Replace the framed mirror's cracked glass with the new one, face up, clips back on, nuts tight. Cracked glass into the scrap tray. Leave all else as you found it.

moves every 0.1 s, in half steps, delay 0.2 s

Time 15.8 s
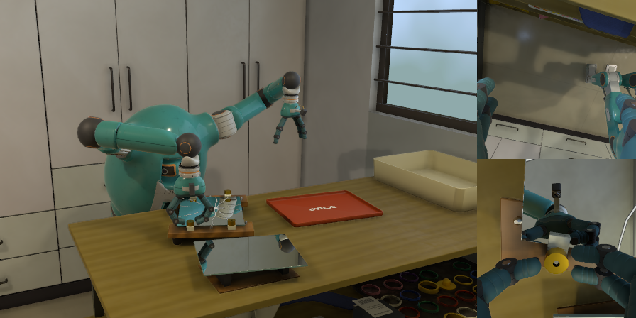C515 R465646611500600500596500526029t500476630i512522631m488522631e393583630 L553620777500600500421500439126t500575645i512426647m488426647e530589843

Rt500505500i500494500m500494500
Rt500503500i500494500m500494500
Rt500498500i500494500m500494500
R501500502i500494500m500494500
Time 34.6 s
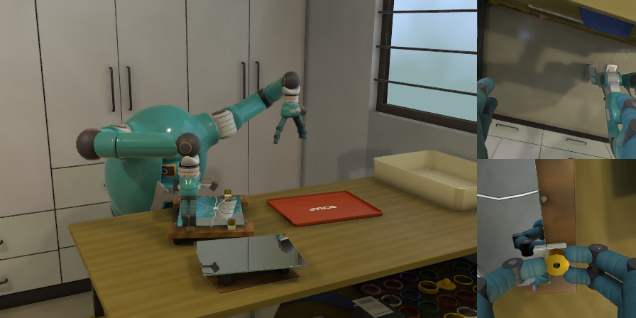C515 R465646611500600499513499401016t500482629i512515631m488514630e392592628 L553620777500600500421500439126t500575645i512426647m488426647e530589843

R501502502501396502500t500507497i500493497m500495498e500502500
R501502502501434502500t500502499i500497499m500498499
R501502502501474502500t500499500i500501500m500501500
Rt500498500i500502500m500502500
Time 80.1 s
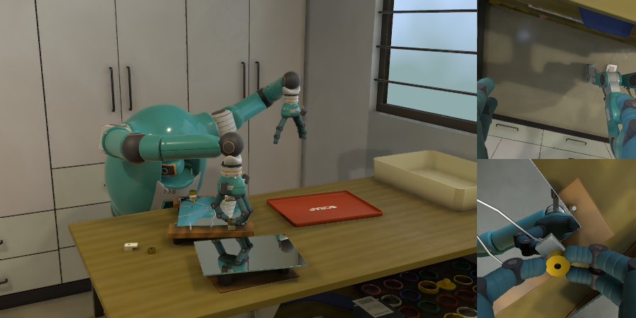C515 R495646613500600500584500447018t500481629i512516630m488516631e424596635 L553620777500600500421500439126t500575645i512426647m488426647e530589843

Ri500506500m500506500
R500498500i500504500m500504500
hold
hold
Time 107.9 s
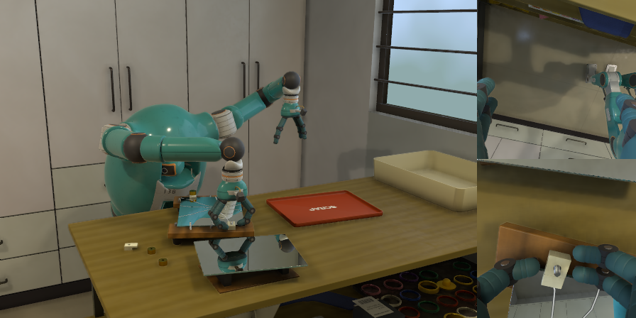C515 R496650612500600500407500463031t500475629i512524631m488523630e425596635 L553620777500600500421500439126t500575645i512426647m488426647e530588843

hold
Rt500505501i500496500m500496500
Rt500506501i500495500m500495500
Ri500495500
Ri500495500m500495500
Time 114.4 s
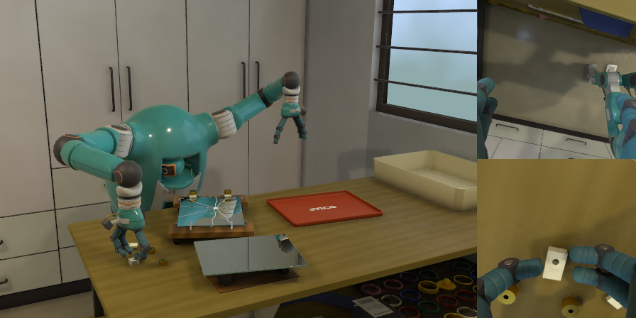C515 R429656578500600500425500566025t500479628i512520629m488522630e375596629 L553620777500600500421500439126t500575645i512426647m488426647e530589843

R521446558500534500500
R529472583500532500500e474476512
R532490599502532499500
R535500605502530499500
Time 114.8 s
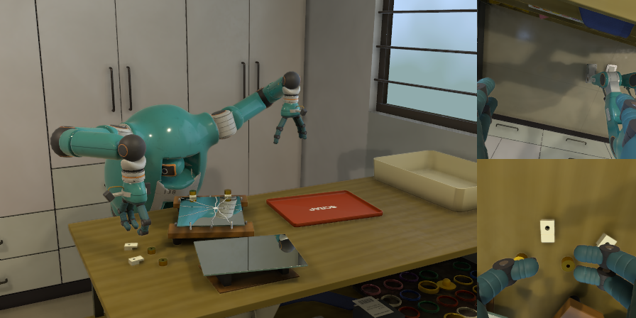C515 R432641586500600499442501581034t500474629i512525631m488524631e373590631 L553620777500600500421500439126t500575645i512426647m488426647e530589843

R535502605502530499500
R536502606503530500500
R535500605503532500500
R536500606502532499500
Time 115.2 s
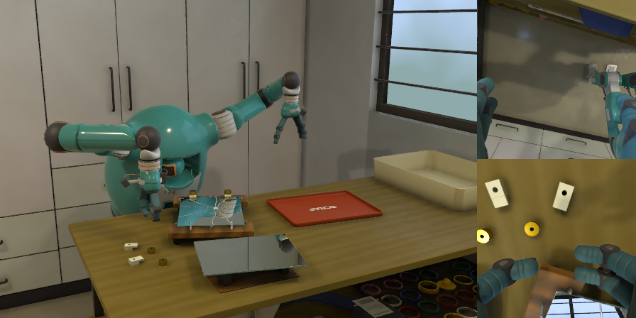C515 R439641609500600499461501592034t500474629i512525631m488525631e368587633 L553620777500600500421500439126t500575645i512426647m488426647e530589843

R536502606502530499500e520484499
R535502605502530499500
R535500605502530499500
R536500606503530500500
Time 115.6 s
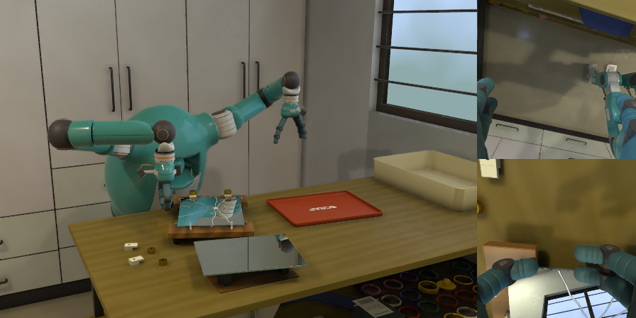C515 R446641632500600499483501599034t500474629i512525631m488525631e370585633 L553620777500600500421500439126t500575645i512426647m488426647e530589843

R536500609503532500500
R536500606502532499500
R535500605502530499500e569478501
R533500606503530500500e579476506
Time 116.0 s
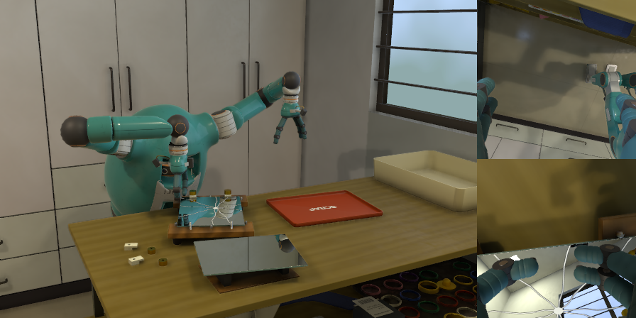C515 R453641655500600499505501600034t500474629i512525631m488525631e381583631 L553620777500600500421500439126t500575645i512426647m488426647e530589843

R532500602503530500500e580476510
R527500580502524499500
R517500551502516499500
R508500528502508499500
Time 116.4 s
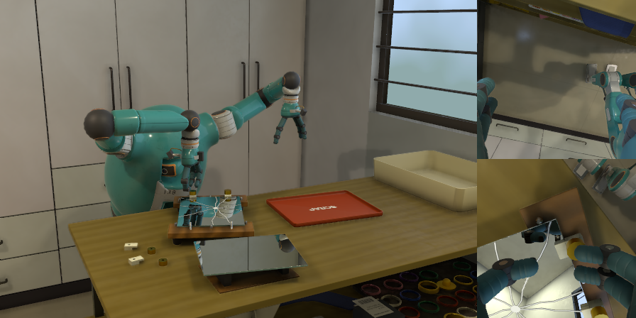C515 R460641677500600499527501596034t500474629i512525631m488525631e398578632 L553620777500600500421500439126t500575645i512426647m488426647e530589843

hold
hold
hold
R495512494t500503500i500499500m500499500
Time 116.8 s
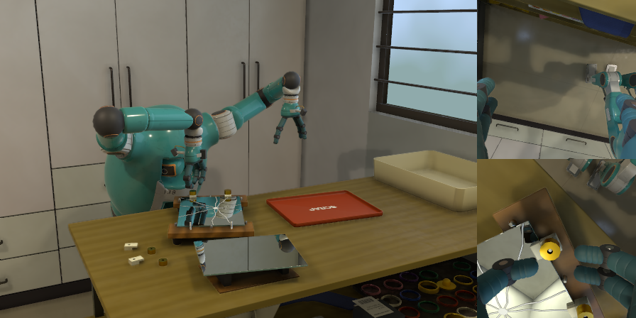C515 R461641682500600499532500595034t500474629i512525631m488525631e404576634 L553620777500600500421500439126t500575645i512426647m488426647e530589843

R489522491t500505499i500497499m500497499
R491526492t500503500i500499500m500499500
R495524497t500503499i500498499m500497499
R500514500t500505498i500496498m500496498
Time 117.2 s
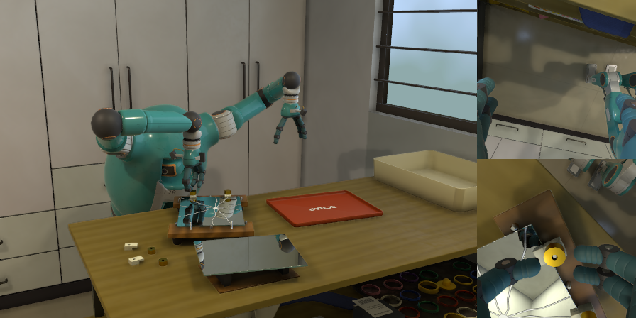C515 R460644680500600500531500595030t500477629i512524630m488523630e403578633 L553620777500600500421500439126t500575645i512426647m488426647e530589843

hold
Rt500498502i500500501m500501501
Rt500495503
Rt500494503
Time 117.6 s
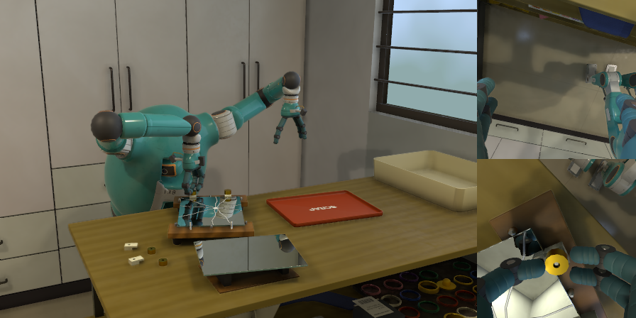C515 R460646680500600500532500595022t500481627i512520629m488520629e403579633 L553620777500600500421500439126t500575645i512426647m488426647e530589843

Rt500498501
hold
R500502500t500501499
R500504500t500506499i500496500m500496500
R500504500501502502500i500495500m500495500
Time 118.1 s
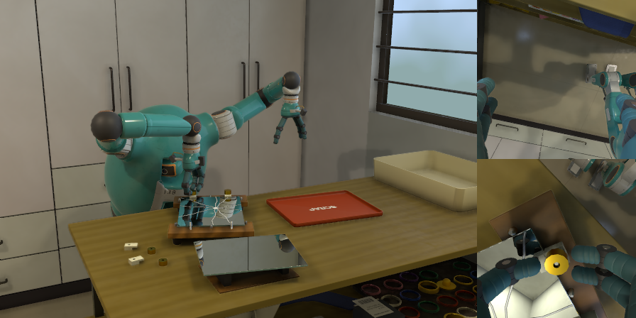C515 R460646680500600500532500595029t500476630i512522630m488522631e403579633 L553620777500600500421500439126t500575645i512426647m488426647e530589843

Rm500495500
R500500500500500500500t500498500i500495500m500495500
Ri500495500m500495500
Ri500495500m500495500
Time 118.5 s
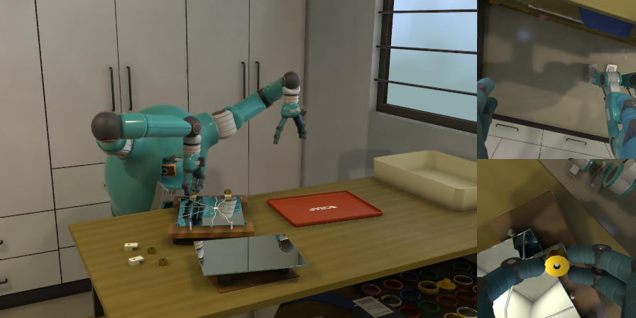C515 R460647680500600500532500595020t500481629i512518630m488518631e403580632 L553620777500600500421500439126t500575645i512426647m488426647e530589843

Ri500495500m500499500
Rt500501500i500499500
Rt500508497i500495497m500494497
Rt500515493i500490494m500489494
Rt500516492i500488493m500487493
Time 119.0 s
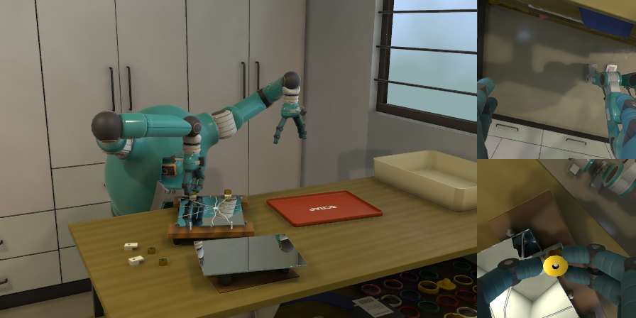C515 R460647681500600500532500595019t500479629i512513631m488515631e403580633 L553620778500600500421500439126t500575645i512426647m488426647e530589843

Rt500515491i500486492m500486492
Rt500512493i500489493m500488493
hold
Rt500513492i500488492m500487492
R500500500500492500500t500516490i500485491m500485491
R500500500500454500500
R500500500498414501500t500512493i500488493m500487493
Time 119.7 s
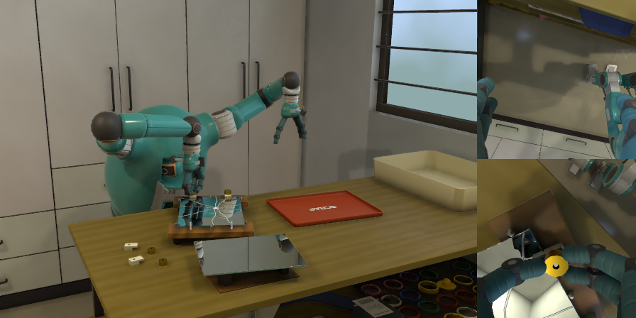C515 R460647680500600500531500595015t500482629i512514631m488514631e403580632 L553620777500600500421500439126t500575645i512426647m488426647e530589843

R500500500497396500500t500510494i500489494m500489494e503508497
R500500500499398498500
R500500500500434500500
R500500500500474500500
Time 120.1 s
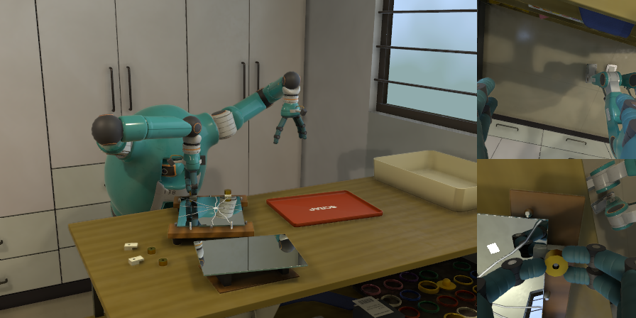C515 R460647680500600500471500596015t500481629i512514631m488514631e403582632 L553620777500600500421500439126t500575645i512426647m488426647e530589843

hold
hold
R500500500497456500500
R500500500497414500500
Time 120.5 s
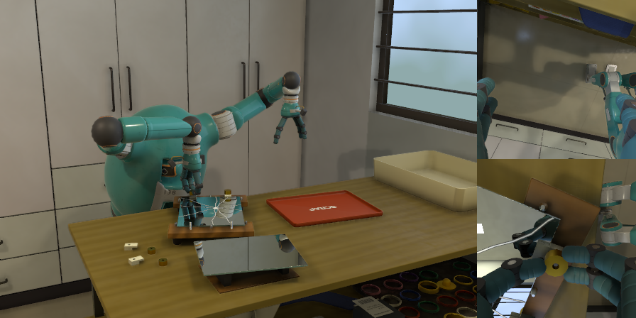C515 R460647680500600501453499588015t500481629i512513631m488514631e403583631 L553620777500600500421500439126t500575645i512426647m488426647e530589843

R500500500500396500500
R500500500500396500500e503514497
R500500500499396498500
R500500503499394498500
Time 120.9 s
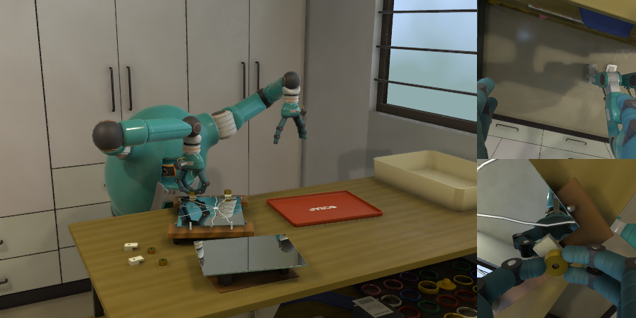C515 R460647680500600500411499546015t500481629i512513631m488514631e404586631 L553620777500600500421500439126t500575645i512426647m488426647e530589843

R500500503500394500500t500513493i500488493m500488493e503510497
R500500503500394500500t500514492i500487492m500487493
R500500503499394498500t500516490i500486491m500486491
R500500503499394498500
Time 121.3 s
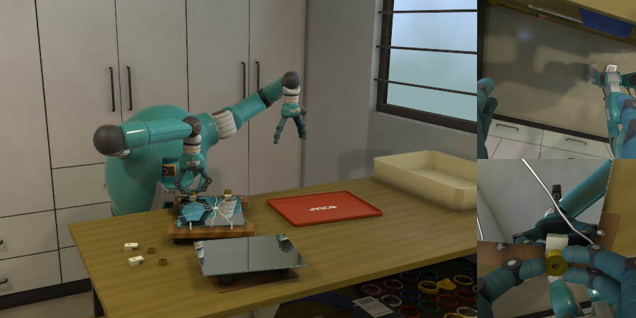C515 R460647680499600500404499471015t500481629i512513631m488514631e404589630 L553620777500600500421500439126t500575645i512426647m488426647e530589843

R500500503500394500500
R500500503500394500500e500512497
R498500504502396499500
R498500504502394499500
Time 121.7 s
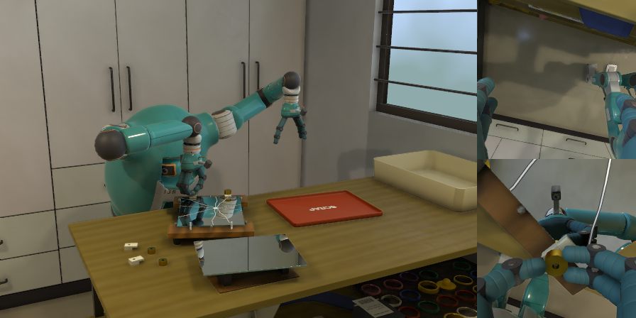C515 R460647680500600499453499412015t500482629i512514631m488514630e405593629 L553620777500600500421500439126t500575645i512426647m488426647e530588843

R498500504500394500500
R498500504500394500500e506512500
R498500504501394502500
R497500503501394502500
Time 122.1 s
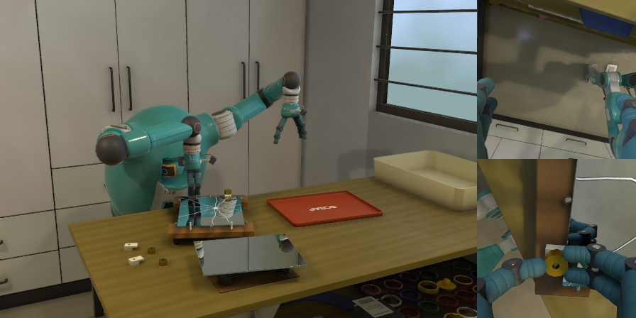C515 R460647680500600499528499404015t500482629i512514631m488514631e406596629 L553620777500600500421500439126t500575645i512426647m488426647e530589843

R497500503501394502500e500514497
R497500503500394500500
R497500503500394500500
R497500503501396502500
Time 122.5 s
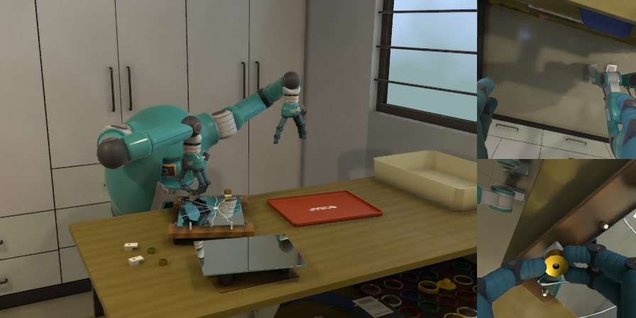C515 R460647680500600500588500452015t500482629i512514631m488514631e407599629 L553620777500600500421500439126t500575645i512426647m488426647e530589843

R497500503501394502500e503510500
R497500503501402502500t500512493i500488493m500489494
R497500503498438501500t500504498i500496498m500496498
R497500503498476501500t500499500i500501500m500501500
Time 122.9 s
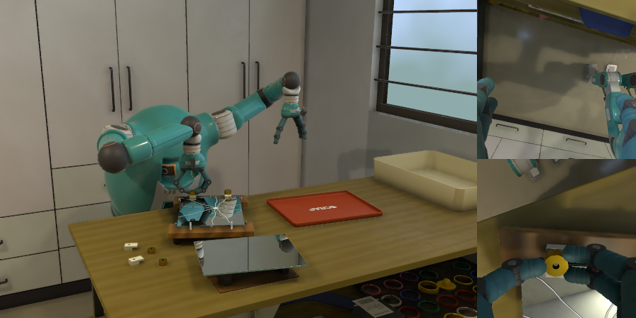C515 R460647680501600500596499526015t500482629i512514631m488514631e407602629 L553620777500600500421500439126t500575645i512426647m488426647e530589843

Rt500498500i500502500m500502500
Rt500497500i500504500m500503500
Rt500496500i500505500m500504500
Rt500495500i500507500m500507500
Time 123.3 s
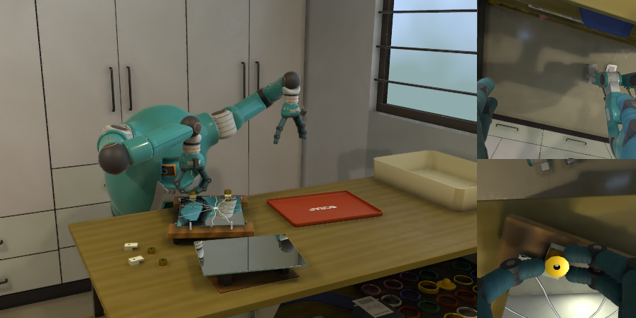C515 R460647680500600500590500544019t500480629i512515631m488516631e408603629 L553620777500600500421500439126t500575645i512426647m488426647e530589843

Rt500498501
Rm500503500
hold
hold
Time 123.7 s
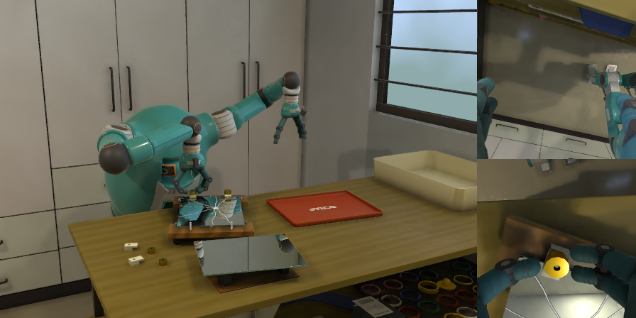C515 R460647680500600500590500544029t500476629i512522631m488522631e408603629 L553620777500600500421500439126t500575645i512426647m488426647e530589843

hold
R500500500500546500500
R500500500500592500500
R500500500500612500500e494482500
R500500500500612500500
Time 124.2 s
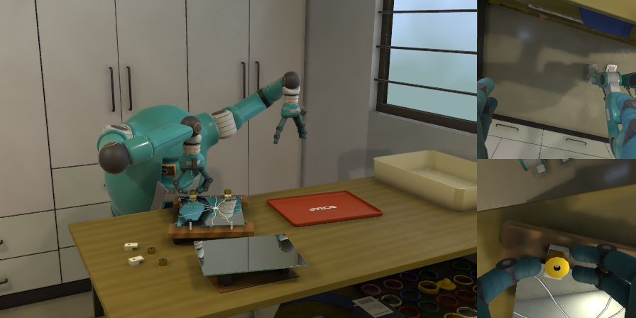C515 R460647680500600500597500523029t500476630i512522631m488523631e408603629 L553620777500600500421500439126t500575645i512426647m488426647e530589843

R499500498500610500500
R500500497502612499500e490482501
R500500500502612499500
R500500500500614500500
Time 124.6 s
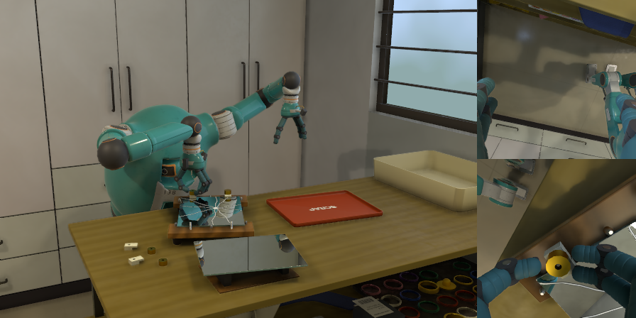C515 R460647680500600500583500444029t500476630i512522631m488523631e407599629 L553620777500600500421500439126t500575645i512426647m488426647e530589843

R500500500500612500500e500484503
R502500499500612500500
R500500500500614500500e498480504
R500500500500612500500
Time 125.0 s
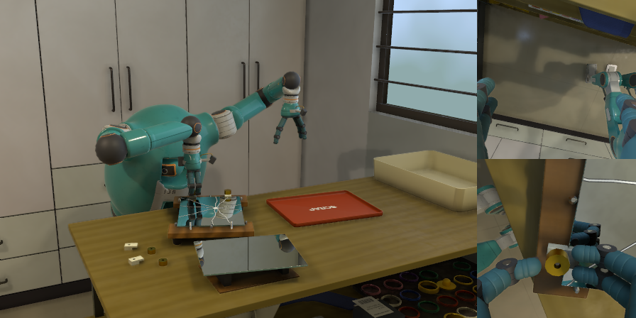C515 R460647680500600500515500401029t500476630i512522631m488523631e406596629 L553620777500600500421500439126t500575645i512426647m488426647e530588843

R500500500500610500500
R500500500500612500500e497482503
R500498500500612500500
R500498500502612499500
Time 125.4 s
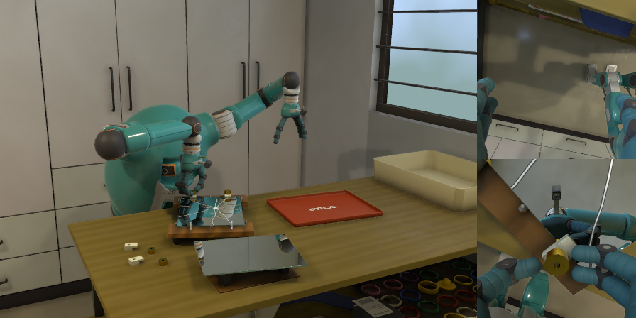C515 R460647680500600499437499422029t500476630i512522631m488523631e405592629 L553620777500600500421500439126t500575645i512426647m488426647e530589843

R500500500502612499500e497482505
R502500499500612500500
R502500499500612500500
R500500500500612500500e494480502
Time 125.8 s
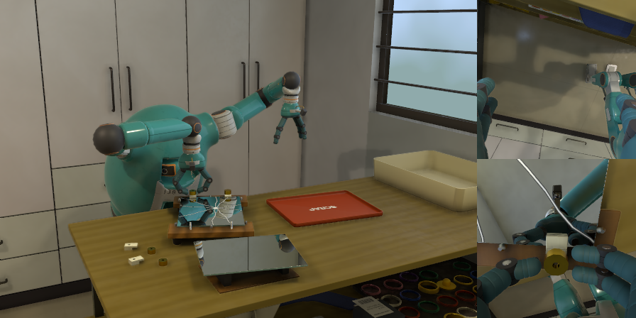C515 R460647680500600500400500494029t500476630i512522631m488523631e404588630 L553620777500600500421500439126t500575645i512426647m488426647e530589843

R500500500500612500500
R500500500500612500500
R500500500502614499500
R500500500502612499500t500506500i500495500m500495500e494480505
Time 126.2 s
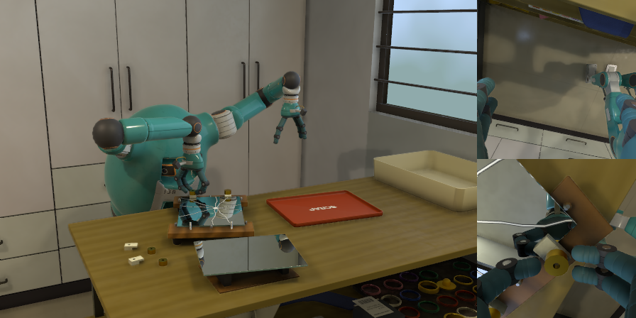C515 R460647680500600499428500570029t500476630i512522631m488523631e404584631 L553620777500600500421500439126t500575645i512426647m488426647e530588843

R500500500501612502500t500507500
R500500500501604502500i500495500m500495500
R502500499500564500500t500498500i500495500m500495500
R500500500500524500500t500500498i500499499m500499499
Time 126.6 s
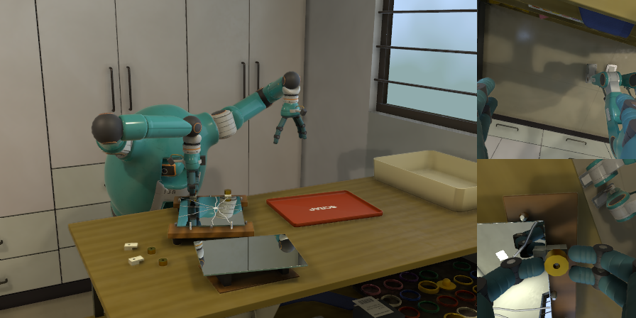C515 R460647680500600500503500600021t500481630i512519631m488519631e403581632 L553620777500600500421500439126t500575645i512426647m488426647e530588843

Rt500506496i500495497m500495497
Rt500512493i500491495m500492495
R500500500500492500500t500508496i500495497m500495497
R500498500500454500500t500508496i500493497m500493497
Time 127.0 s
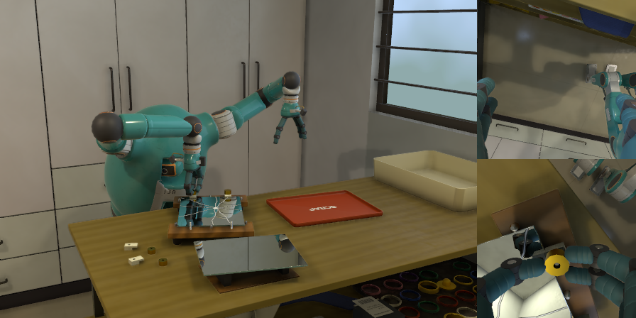C515 R460647680499600500522500597017t500482629i512516630m488515630e403580632 L553620777500600500421500439126t500575645i512426647m488426647e530588843

R500498500500412500500t500509495i500491496e500508497
R498498501499392498500t500510495m500492497
R498498501499390498500
R500500500498388501500t500511494m500492496
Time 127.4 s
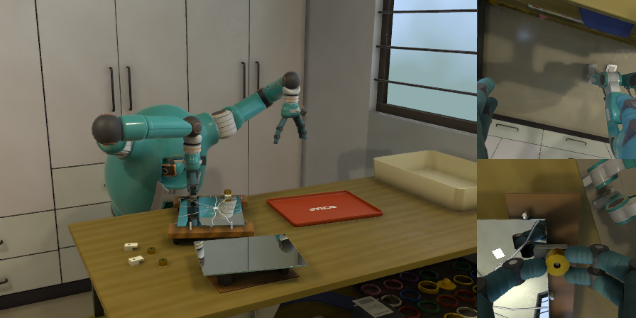C515 R460647680500600500479499598016t500482629i512516630m488515630e403581632 L553620777500600500421500439126t500575645i512426647m488426647e530589843

R499500498498388501500t500512493i500489495m500490495e503510497
R499500498499388498500t500512494
R499500498499388498500m500491496
R499500498500388500500
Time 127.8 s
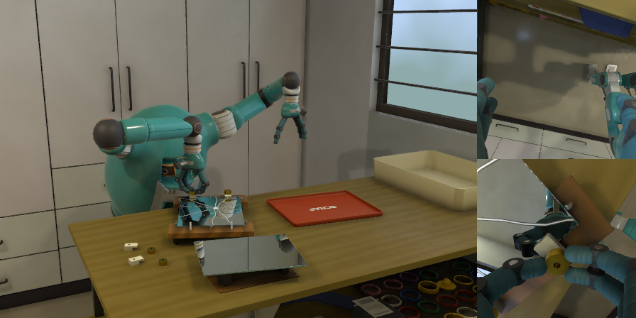C515 R460647680499600500414500551016t500483629i512516630m488515630e404585631 L553620778500600500421500439126t500575645i512426647m488426647e530589843

R499500498500390500500t500511494i500490495m500492496
R499500498499390498500t500510495i500491496e500514497
R499500498499388498500
R499500498500386500500t500509495m500493496
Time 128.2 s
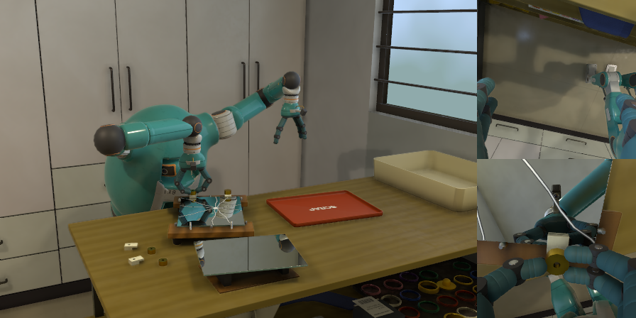C515 R460647680499600500404499472015t500482629i512516630m488514630e405589630 L553620777500600500421500439126t500575645i512426647m488426647e530589843

R502500499500388500500m500493497e499512496
R502500499500388500500i500492496
R502500499502388499500
R502500499502386499500
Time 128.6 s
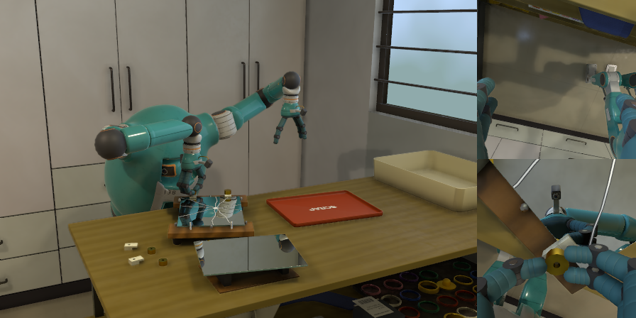C515 R460647680500600499456499410016t500482629i512515630m488514630e405592630 L553620777500600500421500439126t500575645i512426647m488426647e530589843

R500500500502388499500t500509496e502516499
R500500500500388500500m500494497
R501500502500388500500
R501500502500388500500e504514499
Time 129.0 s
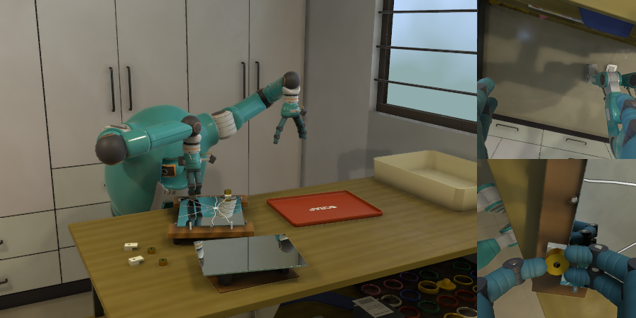C515 R460646680500600500537500407016t500482629i512516631m488514630e406596629 L553620777500600500421500439126t500575645i512426647m488426647e530589843

R501500502500388500500
R501500502500388500500
R501500502501388502500
R501500502501388502500e504516499
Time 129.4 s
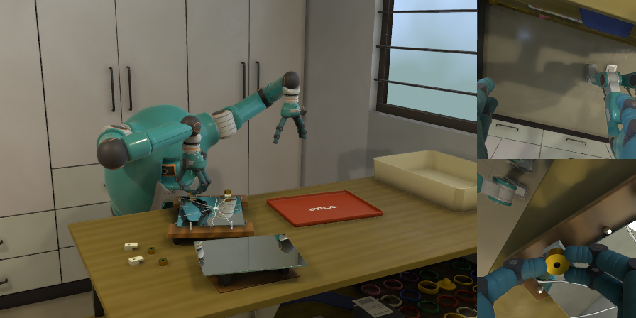C515 R460646680501600499593499464016t500482630i512516631m488514630e407599629 L553620777500600500421500439126t500575645i512426647m488426647e530589843

R500500503501396502500t500506497i500494498m500495498
R500500503500434500500t500502499i500498499m500498499
Rt500499500i500501500m500501500
R500502503500496500500t500498500i500502500m500502500
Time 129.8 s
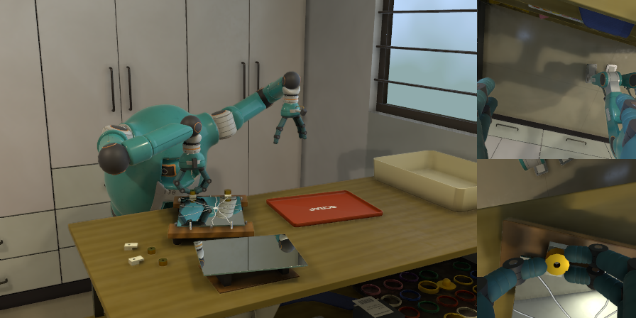C515 R460646680500600500592500539016t500482630i512515631m488514630e408603629 L553620777500600500421500439126t500575645i512426647m488426647e530589843

Rt500497500i500504500m500504500
Rt500496500i500505500m500505500
Rt500495500i500505500m500507500
Rt500497500m500505500
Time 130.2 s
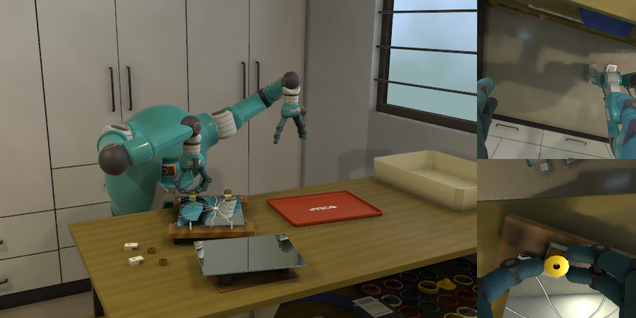C515 R460647680500600500590500543021t500479630i512518631m488517631e408604629 L553620777500600500421500439126t500575645i512426647m488426647e530589843

Rt500499500
Rm500501500
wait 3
R500500500500546500500
R500500500500592500500e496480501
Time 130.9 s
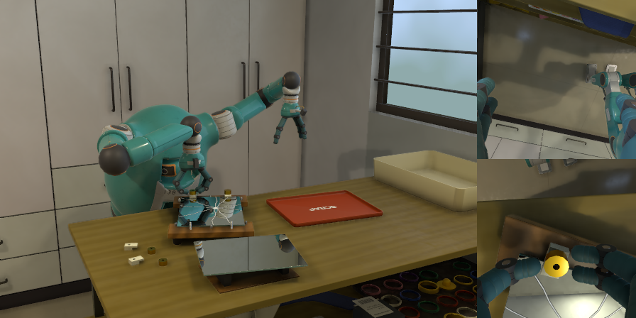C515 R460647680500600500590500543029t500476630i512522631m488523631e408604629 L553620777500600500421500439126t500575645i512426647m488426647e530589843

R500498500501610502500
R500498500501612502500
R500500500500612500500
R500500500500612500500e492478499
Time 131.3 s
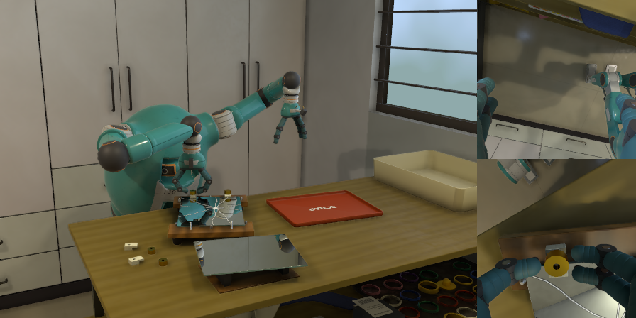C515 R460646680500600500600500491029t500476630i512522631m488523631e407601629 L553620777500600500421500439126t500575645i512426647m488426647e530588843

R500500500500610500500
R500500500500610500500
R500500500500612500500
R499500498500612500500e496482501
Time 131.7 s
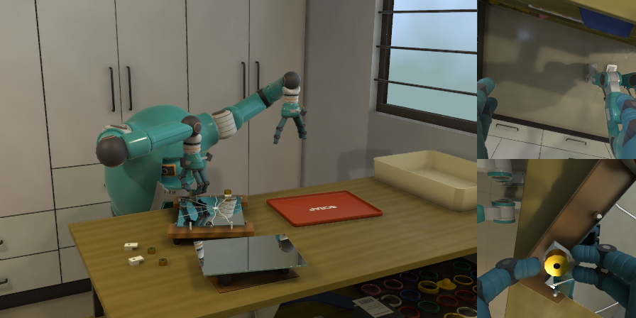C515 R460646680500600500561500421029t500476630i512522631m488523631e406597629 L553620777500600500421500439126t500575645i512426647m488426647e530589843

R500500500500612500500
R500500500500612500500e493480501
R500500500500612500500
R500500500500612500500
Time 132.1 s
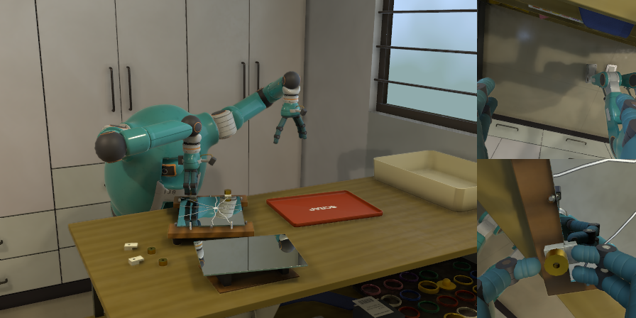C515 R460646680500600500482500402029t500476630i512522631m488523631e406594629 L553620777500600500421500439126t500575645i512426647m488426647e530589843

R500500500502612499500e497480505
R500500500502612499500
R500498500500610500500
R500500500501610502500
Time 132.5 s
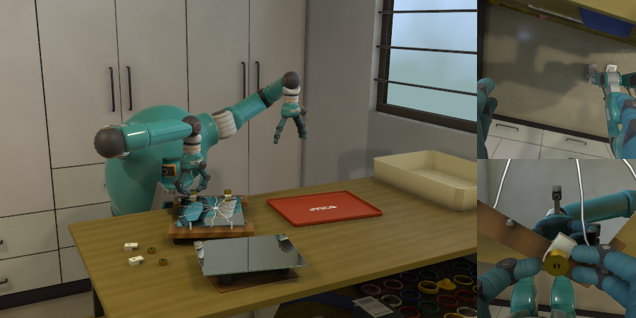C515 R460647680500600500415500447029t500476630i512522631m488523631e405590630 L553620777500600500421500439126t500575645i512426647m488426647e530589843

R502500499501612502500e495478504
R500500497500612500500
R500498500500612500500
R498500501500612500500
